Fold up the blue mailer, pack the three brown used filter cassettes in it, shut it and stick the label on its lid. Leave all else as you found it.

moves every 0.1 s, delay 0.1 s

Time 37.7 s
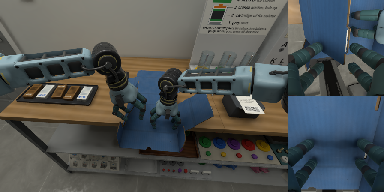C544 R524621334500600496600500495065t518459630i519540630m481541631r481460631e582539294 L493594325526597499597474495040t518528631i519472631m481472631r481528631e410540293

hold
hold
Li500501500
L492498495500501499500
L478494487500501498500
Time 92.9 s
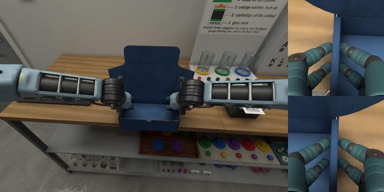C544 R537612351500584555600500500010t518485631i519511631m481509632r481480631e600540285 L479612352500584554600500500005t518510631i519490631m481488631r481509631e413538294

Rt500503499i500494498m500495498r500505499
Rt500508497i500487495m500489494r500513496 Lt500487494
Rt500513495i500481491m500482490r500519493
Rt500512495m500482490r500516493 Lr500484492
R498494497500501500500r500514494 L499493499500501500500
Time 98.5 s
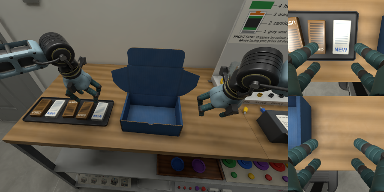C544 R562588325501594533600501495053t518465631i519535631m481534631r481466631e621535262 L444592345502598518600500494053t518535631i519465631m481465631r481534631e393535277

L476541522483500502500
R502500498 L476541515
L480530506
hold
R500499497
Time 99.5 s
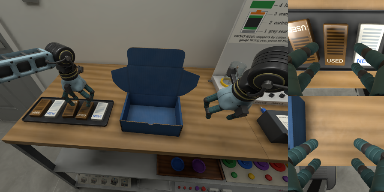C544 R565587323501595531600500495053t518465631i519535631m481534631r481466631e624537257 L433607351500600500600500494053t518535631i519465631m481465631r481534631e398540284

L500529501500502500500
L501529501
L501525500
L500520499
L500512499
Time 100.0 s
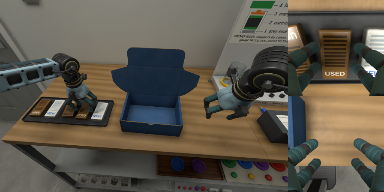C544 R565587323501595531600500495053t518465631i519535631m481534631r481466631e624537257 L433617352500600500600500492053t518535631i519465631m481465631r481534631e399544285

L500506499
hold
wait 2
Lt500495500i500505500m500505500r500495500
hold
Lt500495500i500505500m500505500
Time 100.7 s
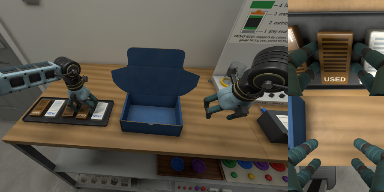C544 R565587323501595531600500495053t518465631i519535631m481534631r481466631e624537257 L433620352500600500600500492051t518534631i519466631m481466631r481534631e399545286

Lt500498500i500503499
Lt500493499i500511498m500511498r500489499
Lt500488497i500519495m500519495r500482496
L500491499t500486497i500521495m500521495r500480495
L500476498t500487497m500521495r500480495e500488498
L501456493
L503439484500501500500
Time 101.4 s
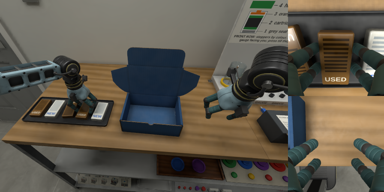C544 R565587323501595531600500495053t518465631i519535631m481534631r481466631e624537257 L433618352500600500600500492044t518530631i519469631m481469631r481530631e399544285

L504435478500508500500
L504442477500519500500
L503457481500529500500
L502474487499536500500
L503486492499540500500
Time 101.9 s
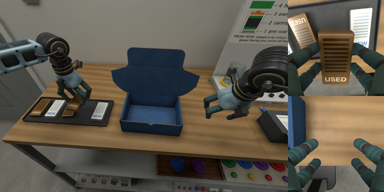C544 R565587323501595531600500495053t518465631i519535631m481534631r481466631e624537257 L435595345500600501597500477044t518530631i519469631m481469631r481530631e395537279

L505493495499541501500
L513496495500541500500e505497505
L523497495500541500500e509495508
L538497495500540500500
L555497495500538500500
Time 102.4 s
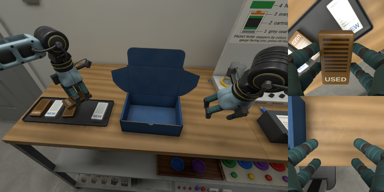C544 R565587323501595531600500495053t518465631i519535631m481534631r481466631e624537257 L440592343500600500566500425044t518530631i519469631m481469631r481530631e396535281

L568498495500534500500
L577499495500529500500
L580501495500525499500e548493531
L580501495500521499500
L580501495500520499500
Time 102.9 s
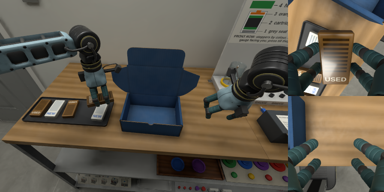C544 R565587323501595531600500495053t518465631i519535631m481534631r481466631e624537257 L464591342500600500531500405044t518530631i519469631m481469631r481530631e408533290

L580500495500519499500
L581501495500519499500
L581501495500518499500
L573509495501516499500
L559522495501513499500
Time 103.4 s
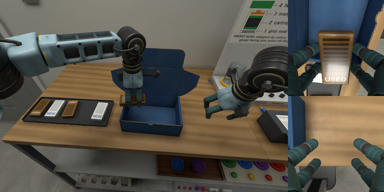C544 R565587323501595531600500495053t518465631i519535631m481534631r481466631e624537257 L496592341500600499504499400044t518530631i519469631m481469631r481530631e432533300

L539538497501509499500e537519506
L520550498e521522505
L507554499
L500553499
L499545499
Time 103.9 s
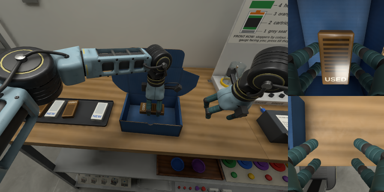C544 R565588323501595531600500495053t518465631i519535631m481534631r481466631e623537257 L512607340500600499491499400044t518530631i519469631m481469631r481530631e446540303

L498534499
L499522499
hold
hold
hold
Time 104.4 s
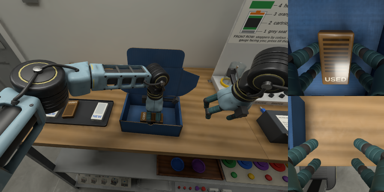C544 R565588323501595531600500495053t518465631i519535631m481534631r481466631e623537257 L512620340500600500491500400044t518530631i519469631m481469631r481530631e447547304

hold
hold
hold
L498499499
hold
hold
L498500500
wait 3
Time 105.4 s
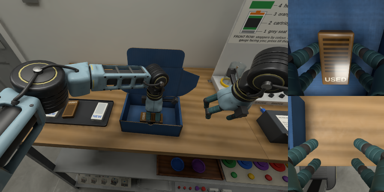C544 R565588323501595531600500495053t518465631i519535631m481534631r481466631e623537257 L512621341500600500491500400044t518530631i519469631m481469631r481530631e447547304

Lt500491498i500515497m500515497r500485497
Lt500497499i500505499m500505499r500495499
Lt500501500i500499500m500499500r500501500
Lt500503500i500497500m500497500r500503500
Lt500503500i500497500m500497500r500503500
hold
L499496498
L499481498
L499462499
L499444499
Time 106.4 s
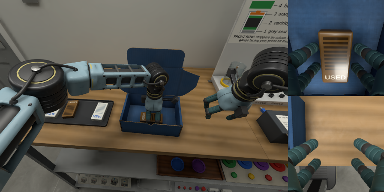C544 R565588323501595531600500495053t518465631i519535631m481534631r481466631e623537257 L512618340500600500491500400052t518534631i519466631m481466631r481534631e447546304

L496436499
L482439500500495500500
L463449501500490500500
L441466502500483500500e450480490
L425482502499479500500e439486486
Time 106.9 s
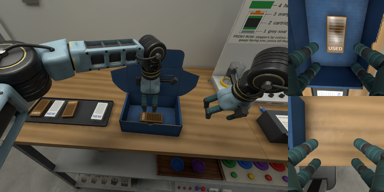C544 R565588323501595531600500495053t518465631i519535631m481534631r481466631e623537257 L505595341501600501497501400052t518534631i519466631m481466631r481534631e441536302

L415492502499475500500
L412496502499474501500
L411498502499474501500
L410499502499473501500
L410499503499471501500
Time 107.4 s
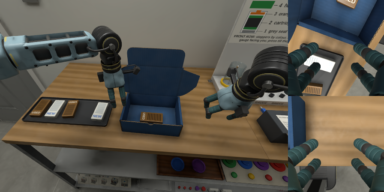C544 R565587323501595531600500495053t518465631i519535631m481534631r481466631e624537257 L473592342501600501530500405052t518534631i519466631m481466631r481534631e416532294

L412500504500468501500e453505467
L419500505500465501500
L428501507500462501500
L442502508499460501500
L454503510499459501500
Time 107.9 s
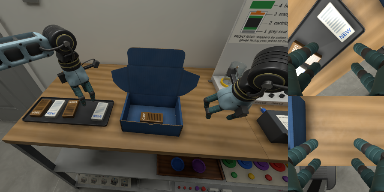C544 R565587323501595531600500495053t518465631i519535631m481534631r481466631e624537257 L441591344501600501569500428052t518534631i519466631m481466631r481534631e397535282

L466503511500460501500
L475504511500460501500
L480504511500460501500
L482507512500460501500e504499504
L477516512500464500500
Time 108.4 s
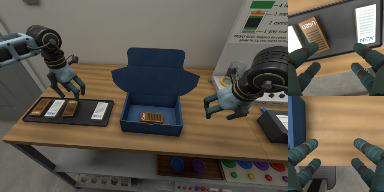C544 R565587323501595531600500495053t518465631i519535631m481534631r481466631e624537257 L428593349500600500598500481052t518534631i519466631m481466631r481534631e395537280

L471527511501470500500
L467535508501481500500
L468537505501490501500
L478527503
L488515501
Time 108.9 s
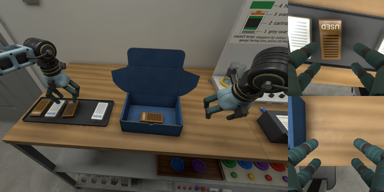C544 R565588323501595531600500495053t518465631i519535631m481534631r481466631e624537257 L417605352500600500600500508052t518534631i519466631m481466631r481534631e394540280

hold
hold
L500500498500500500500
hold
L501506497
L501517496
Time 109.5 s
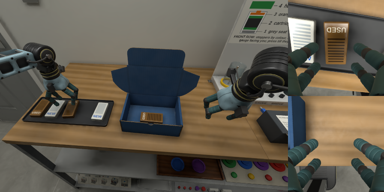C544 R565588323501595531600500495053t518465631i519535631m481534631r481466631e624537257 L415607353500600500600500509052t518534631i519466631m481466631r481534631e394541279

L501526495500501500500
L500529496
L500526497
L500521498
L500515498
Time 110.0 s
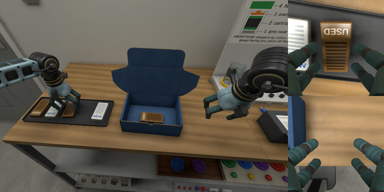C544 R565588323501595531600500495053t518465631i519535631m481534631r481466631e624537257 L415616351500600500600500508052t518534631i519466631m481466631r481534631e393544280

hold
hold
L501501499
hold
hold
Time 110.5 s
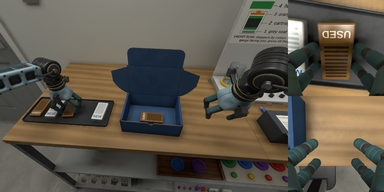C544 R565588323501595531600500495053t518465631i519535631m481534631r481466631e624537257 L415620351500600500600500508052t518534631i519466631m481466631r481534631e394546280

hold
L500499499
hold
L501499499
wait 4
Lt500495500i500505500m500505500r500495500
hold
Lt500495500i500505500m500505500r500495500
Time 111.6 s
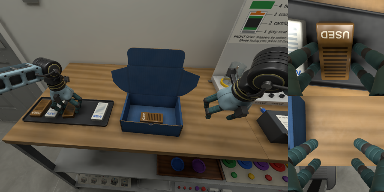C544 R565588323501595531600500495053t518465631i519535631m481534631r481466631e624537257 L416620351500600500600500508051t518533631i519466631m481466631r481533631e394546280

Lt500498500
Lt500493499i500512498m500511498r500489498
Lt500488497i500519495m500519495r500482495
L500490498t500487497i500521495m500521495r500480495
L501475498
L506456496m500520495e499484496
L514440493e500478495
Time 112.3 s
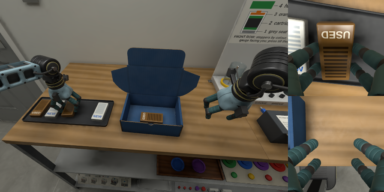C544 R565588323501595531600500495053t518465631i519535631m481534631r481466631e624537257 L416616351500600500600500508044t518530631i519469631m481469631r481530631e393545279

L522436489500507500500
L527441487500518500500
L527456486500529500500
L524473488499536500500
L521486489499539500500
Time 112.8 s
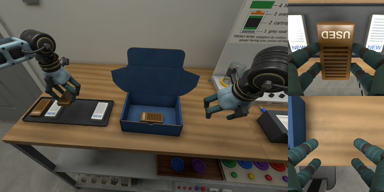C544 R565587323501595531600500495053t518465631i519535631m481534631r481466631e624537257 L424594348500600501599500488044t518530631i519469631m481469631r481530631e393537277

L520493491499540500500
L523496491500540500500
L528496491500540500500e507494506
L538497491500540500500
L549497491500540500500
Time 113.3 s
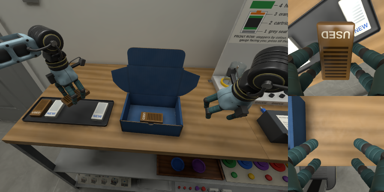C544 R565587323501595531600500495053t518465631i519535631m481534631r481466631e624537257 L435592344500600500575500433044t518530631i519469631m481469631r481530631e395535279

L561498492500539500500
L570499493500536499500
L576500494500531499500
L579500494500527499500e546494531
L580500495500524499500e552494530
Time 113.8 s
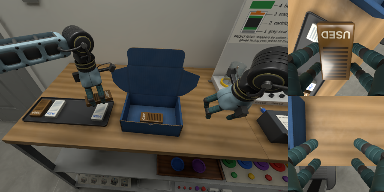C544 R565588323501595531600500495053t518465631i519535631m481534631r481466631e624537257 L462592342500600500535500406044t518530631i519469631m481469631r481530631e407533289

L580501495500522499500e556495528
L580501495500521499500
L580500495500521499500
L577504496500520499500
L572510496500519499500
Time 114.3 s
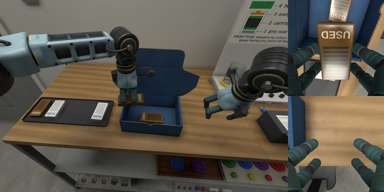C544 R565588323501595531600500495053t518465631i519535631m481534631r481466631e624537257 L494592341500600499505500400044t518530631i519469631m481469631r481530631e430532299

L557523496501515499500
L536538497501510499500
L517548498
L504551499
L499544500
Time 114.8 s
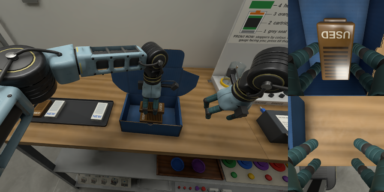C544 R565588323501595531600500495053t518465631i519535631m481534631r481466631e623537257 L509606341500600500490500400044t518530631i519469631m481469631r481530631e443540303

L498534499
L499521499
L499511499
hold
hold
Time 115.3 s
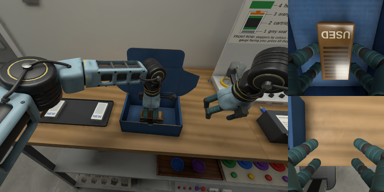C544 R565588323501595531600500495053t518465631i519535631m481534631r481466631e623537257 L509616341500600500491500400044t518530631i519469631m481469631r481530631e444545304

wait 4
L498499499
hold
hold
hold
L499500499t500491498i500515497m500515497r500485497
Lt500497499i500505499m500505499r500495499
Lt500501500i500499500m500499500r500501500
Lt500503500i500497500m500497500r500503500
Li500497500m500497500r500503500
Lt500502500
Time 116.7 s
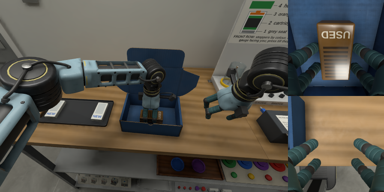C544 R565588323501595531600500495053t518465631i519535631m481534631r481466631e624537257 L509616341500600500491500400050t518533631i519466631m481467631r481533631e444545304

L499496499i500499500m500499500e501495499
L499481499
L499463499
L498446499
L492439499500498500500
L472448500500492500500t500501500
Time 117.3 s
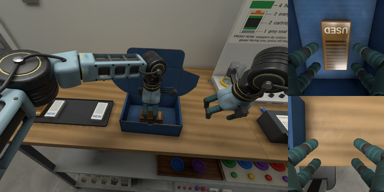C544 R565588323501595531600500495053t518465631i519535631m481534631r481466631e623537257 L509607341500600500491500400052t518534631i519466631m481466631r481534631e443540303

L449463501500486500500
L429480502499480500500
L418490502499477500500e436492482
L414495502499476500500
L413497502499475501500
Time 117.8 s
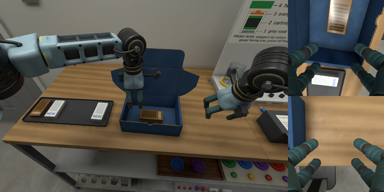C544 R565588323501595531600500495053t518465631i519535631m481534631r481466631e624537257 L490592342501600501509500400052t518534630i519466631m481466631r481534631e426533298

L413498502500475501500
L413499502500474501500
L413500503500473501500
L413500504499471501500e459507468
L413501506499468501500e466507470
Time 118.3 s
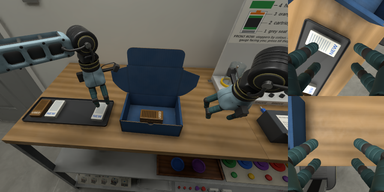C544 R565587323501595531600500495053t518465631i519535631m481534631r481466631e624537257 L456591343501600501543500410052t518534630i519466631m481466631r481534631e403534286

L414501508499466501500e472507473
L416502510500463501500
L418503512500462501500
L421504513500461501500
L424505513500461501500
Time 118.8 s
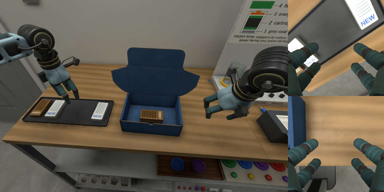C544 R565587323501595531600500495053t518465631i519535631m481534631r481466631e624537257 L420592346501600500582499443052t518534630i519466631m481466631r481534631e390538274

L426507514500461501500
L428510513500463501500
L433519512500469501500
L440528509500476502500e506507510
L450535507e507510511
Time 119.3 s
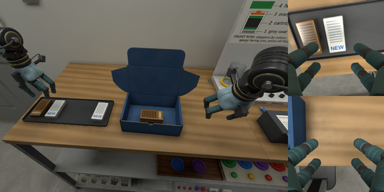C544 R565587323501595531600500495053t518465631i519535631m481534631r481466631e624537257 L394595351502600500599498485052t518534630i519466631m481466631r481534631e390540274

L460535504
L475526502
L486515500501499501500
hold
hold
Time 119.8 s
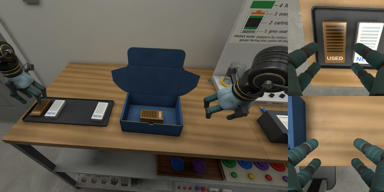C544 R565587323501595531600500495053t518465631i519535631m481534631r481466631e624537257 L379606353501600500600499497052t518534631i519466631m481466631r481534631e392544277

hold
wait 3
L502499499
hold
hold
hold
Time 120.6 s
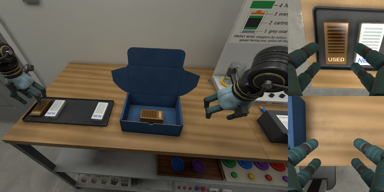C544 R565587323501595531600500495053t518465631i519535631m481534631r481466631e624537257 L379607353500600501600500498052t518534630i519466631m481466631r481534631e392544277

hold
L502512497
L502523496500499500500
L502530495
L501528496
L501523498500500500500
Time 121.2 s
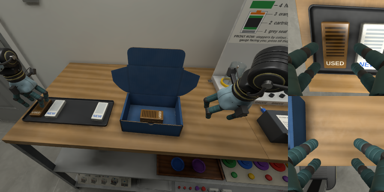C544 R565587323501595531600500495053t518465631i519535631m481534631r481466631e624537257 L380612353500600500600500498052t518534630i519466631m481466631r481534631e391546277

L501518498
L501512499
hold
hold
hold
